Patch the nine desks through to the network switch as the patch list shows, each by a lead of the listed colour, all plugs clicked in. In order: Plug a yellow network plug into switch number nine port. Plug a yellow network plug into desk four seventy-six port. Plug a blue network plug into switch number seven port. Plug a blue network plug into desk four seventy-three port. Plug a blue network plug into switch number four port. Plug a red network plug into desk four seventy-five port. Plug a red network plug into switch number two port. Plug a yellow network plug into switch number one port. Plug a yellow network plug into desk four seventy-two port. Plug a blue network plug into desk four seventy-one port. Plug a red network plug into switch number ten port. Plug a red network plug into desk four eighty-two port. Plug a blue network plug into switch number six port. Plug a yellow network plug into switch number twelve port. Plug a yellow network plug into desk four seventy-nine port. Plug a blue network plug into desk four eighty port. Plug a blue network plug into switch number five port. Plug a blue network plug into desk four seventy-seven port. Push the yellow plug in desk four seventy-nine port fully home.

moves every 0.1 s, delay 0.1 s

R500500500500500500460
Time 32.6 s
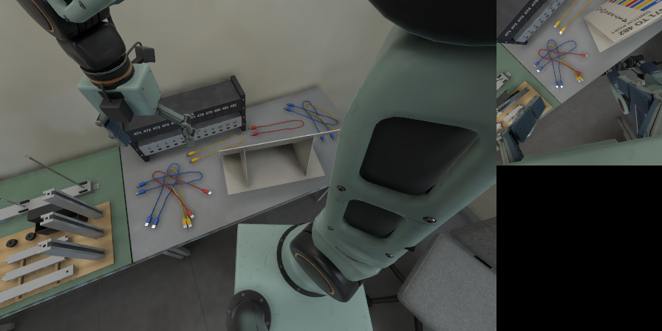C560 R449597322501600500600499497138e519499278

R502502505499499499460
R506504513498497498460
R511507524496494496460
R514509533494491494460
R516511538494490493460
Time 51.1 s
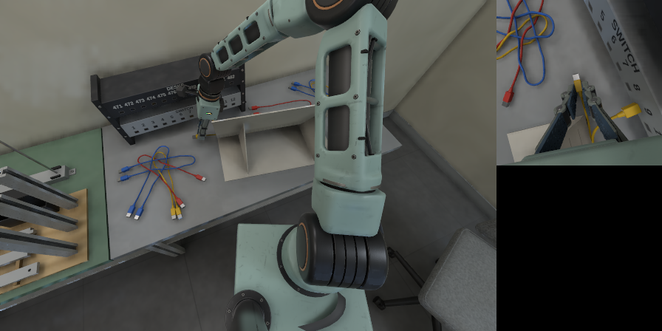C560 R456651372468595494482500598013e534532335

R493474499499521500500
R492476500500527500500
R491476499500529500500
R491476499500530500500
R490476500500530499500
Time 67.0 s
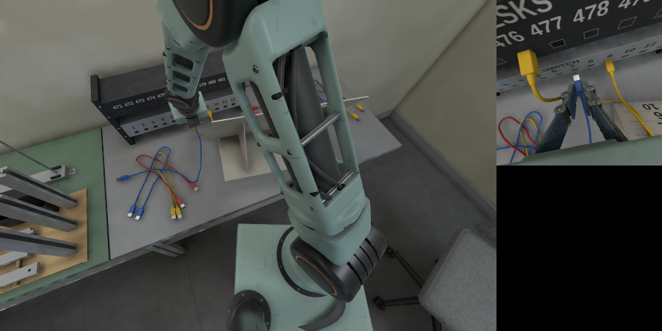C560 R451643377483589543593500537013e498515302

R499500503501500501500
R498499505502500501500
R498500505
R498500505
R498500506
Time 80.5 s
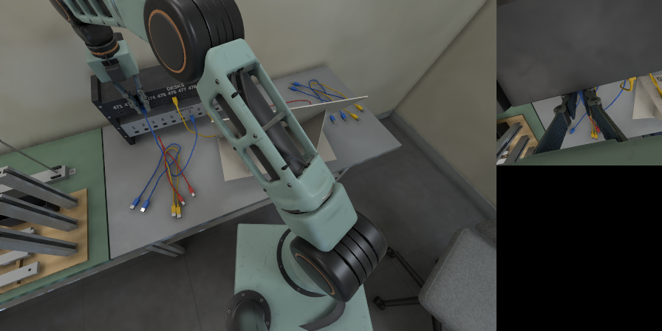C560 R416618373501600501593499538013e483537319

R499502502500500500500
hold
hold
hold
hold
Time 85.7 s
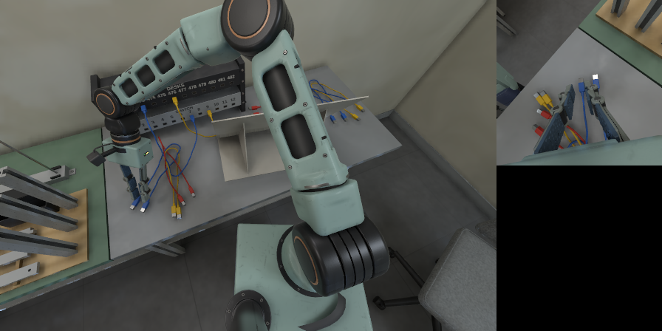C560 R419645309489588454403500523022e504543336

R500500500
hold
R500502500501500500500
R500505499505502499500
R499510498508505498500
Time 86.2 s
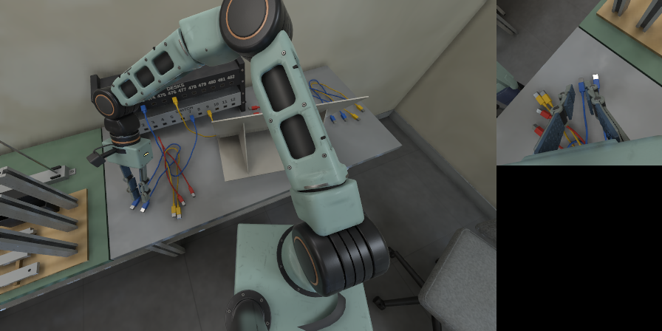C560 R419646309489589455403500523022e503543336

R499513498510507497500
R499514499511506497500
R499513499508505497500
R500513499505503498500
R500512500503502499500
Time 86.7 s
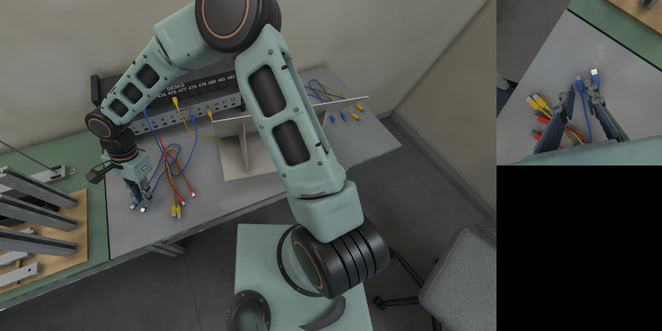C560 R418653308491595471406501533022e497536328

R500508500
R500504500
hold
R500500500
R500500500500500500478
hold
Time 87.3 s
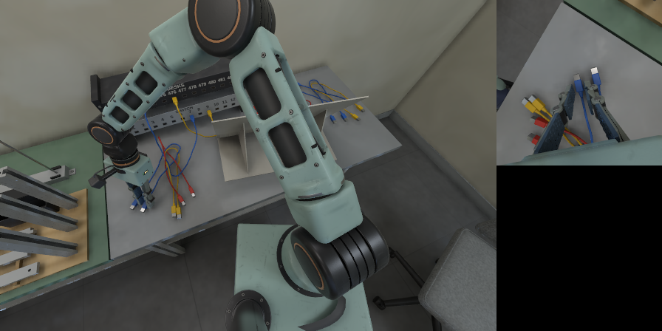C560 R418656308491596473406501534022e495537327

hold
hold
hold
hold
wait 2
R500490501
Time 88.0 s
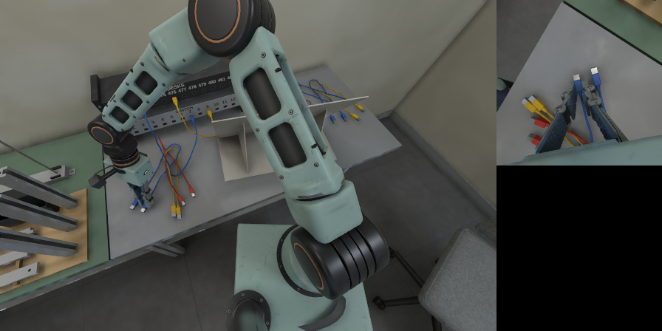C560 R418656308491596473406501534013e495537327

R500479502500502500500
R503475507500509501500
R505477512499517501500
R507480517497523501500
R509483520497527501500
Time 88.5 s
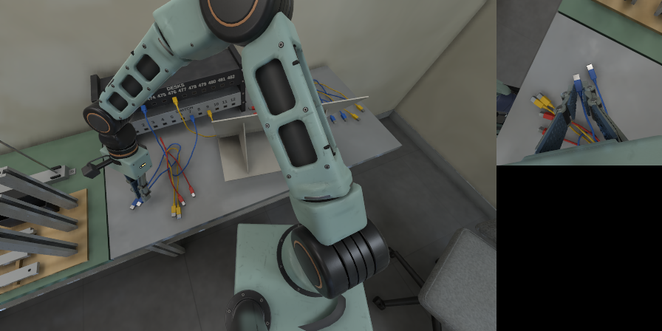C560 R419646311486596475412499547013e501530325

R510485522498530501500
R509485522498530502500
R509485522498529502500
R509485522499529502500
R509485521499530502500
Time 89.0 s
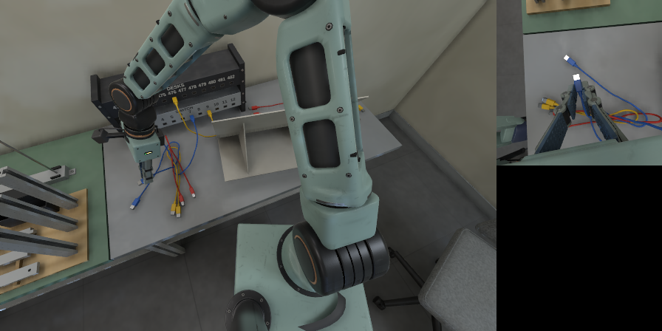C560 R424637322471594482449500586013e513519318

R508485520499530502500
R508485521500530502500
R508485520500530502500
R508485519500529502500
R508485520501529502500
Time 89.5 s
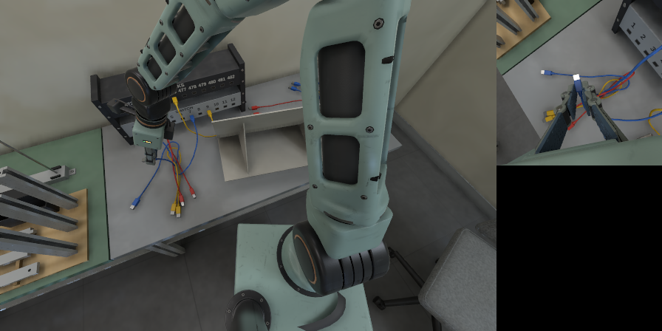C560 R429629334461592501504500600013e517509304

R507485521501530502500
R507484520501530502500
R507485520502530502500
R507485520502530502500
R506485520502530501500
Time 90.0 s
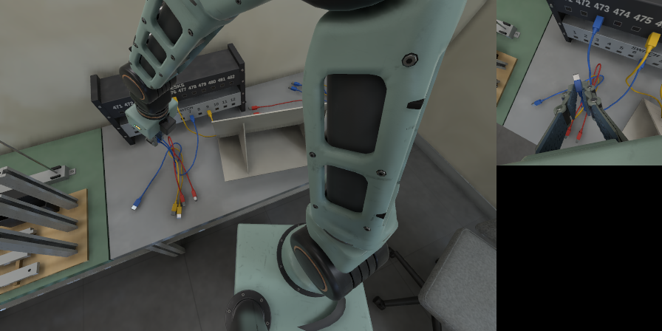C560 R433621345465590524557500582013e514503289

R506486521502530501500
R503495521502527501500
R501506521502523501500
R498522519502515500500
R495533515501507500500
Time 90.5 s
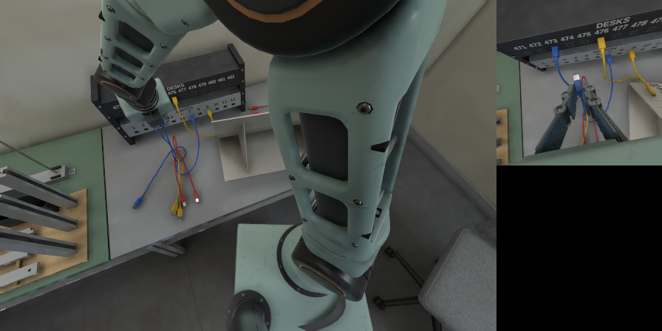C560 R435617356480589542590500543013e505504283

R494539513
R493538512
R492532510
R492524509
R491518509
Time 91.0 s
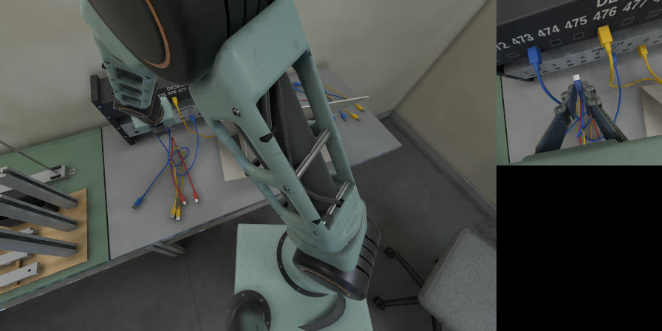C560 R432636363483588544593499538013e490513290

R491515509
R491512508
R493508506
R497504503
hold
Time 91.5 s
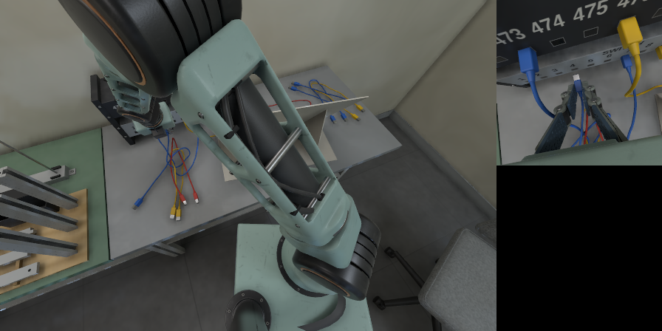C560 R427643368483588544593499538013e484519294

R500500500
hold
hold
hold
hold
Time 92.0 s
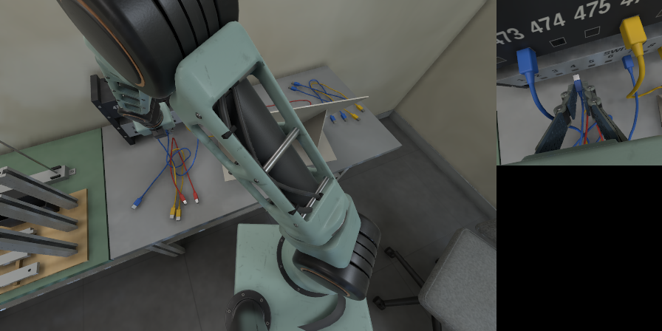C560 R427644368483588544593500538013e483519295

hold
hold
hold
R500499501500501500500
R499498503501501501500
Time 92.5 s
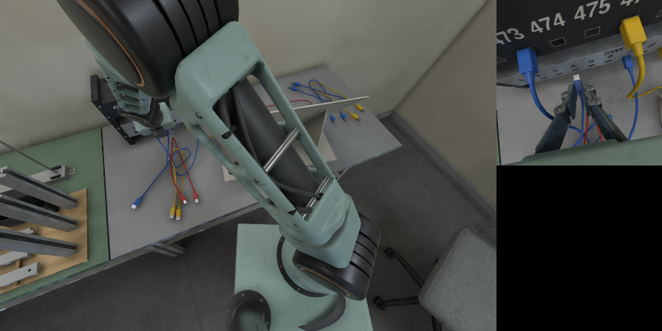C560 R427644368483588544593500538013e483519295

R498498504
R498499504
R499499505
R498500505
R498500505
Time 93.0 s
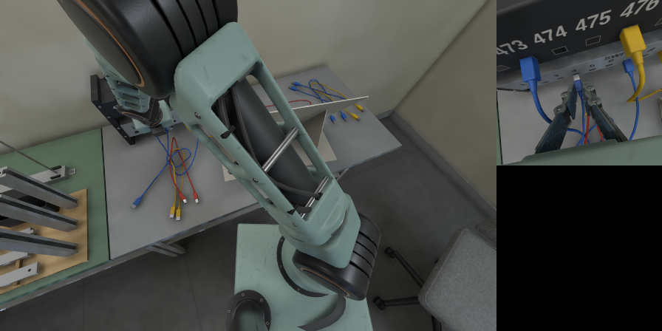C560 R426643370482588545593500537013e483520295

R497500506
R497500507
R497500508502500501500
R497500508
R496499509502500501500
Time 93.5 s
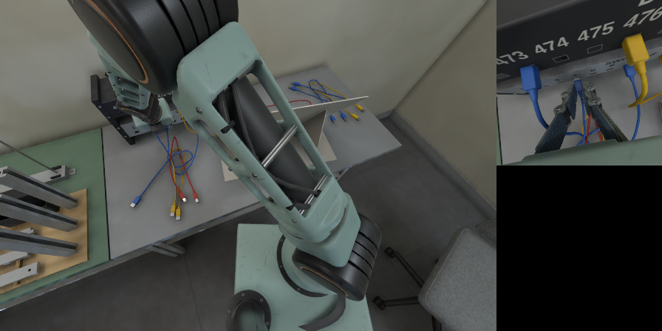C560 R426643372482588545593500537013e483521297

R495499511502500501500
R495499512503500501500
R495499511503500502500
R494498513
R494498515503500502500
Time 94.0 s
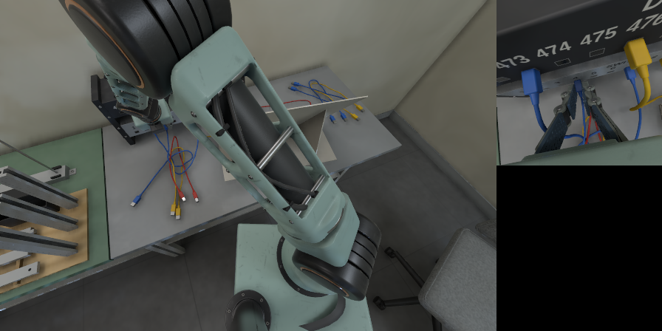C560 R425643374483587546593499537013e482522297

R499502501500500500500
hold
hold
hold
hold
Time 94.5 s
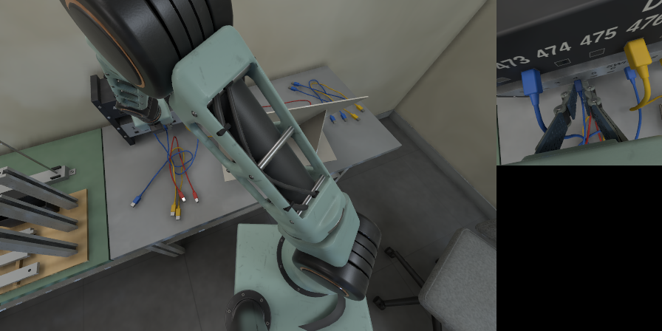C560 R425643373483587546593499537013e482522297

hold
R500501500
hold
hold
hold
R500500500
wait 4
R500500500500500500510
R500500500500500500509
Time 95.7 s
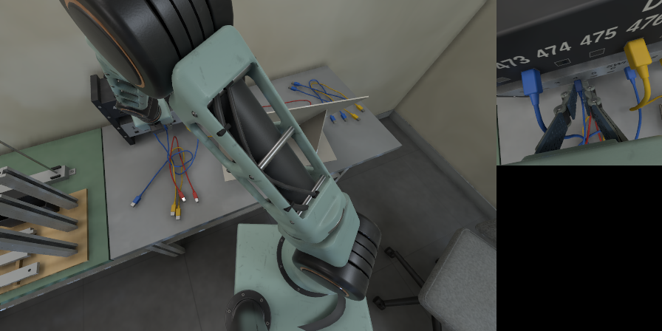C560 R425643373483587546593499537013e482521296

hold
hold
R501496498
R503489493
R505480487
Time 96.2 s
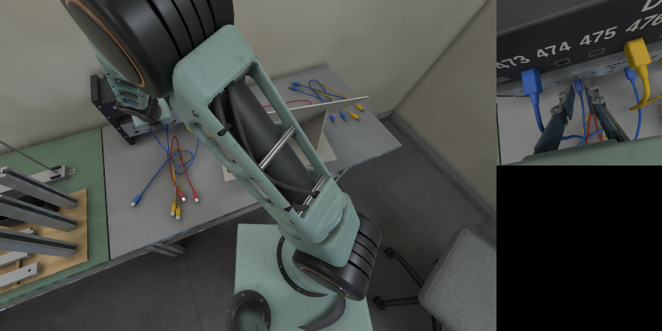C560 R425643373483587545593499537022e483521296

R508473483
R510467480
R514463480499500499500
R516460479499498500500
R518461479499495500500
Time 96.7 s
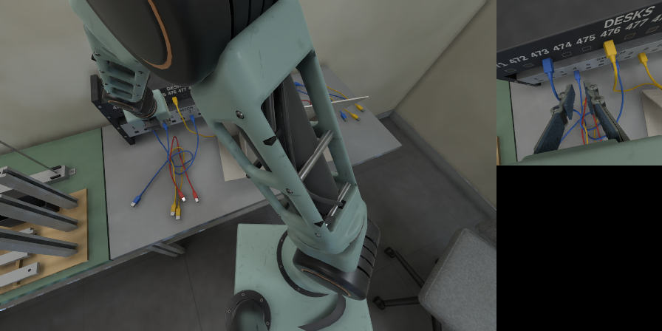C560 R430627364483587545593499537022e494510287

R518468480499488499500
R516478483499479499500
R513488486500473500500
R509495489500472500500
R508498491500474500500
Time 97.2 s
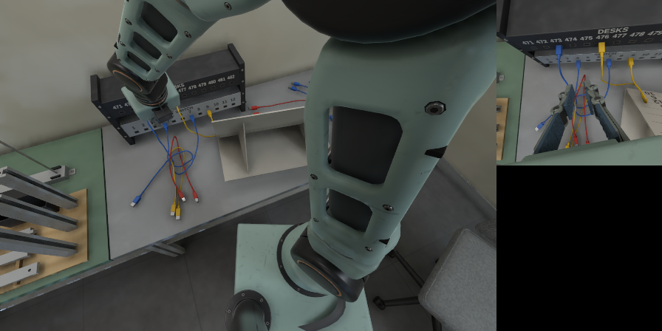C560 R439612353470588538578500562022e515501281

R507498493501475501500
R507498493501474501500
R507499492500473500500
R507499491500470501500
R507498490500467502500
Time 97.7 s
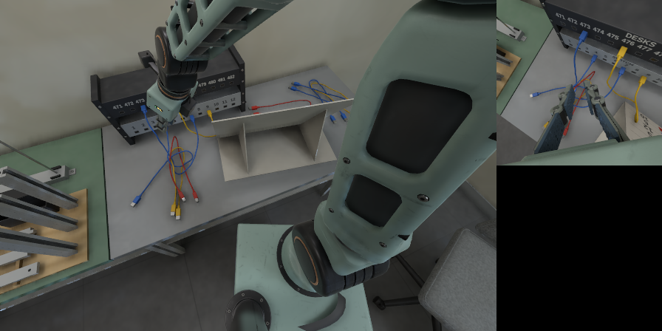C560 R443611348455587520540499592022e525500283

R507499490500466502500
R507501489500465501500
R507505489500465501500
R507507489500466501500
R507511488499467501500e499513531
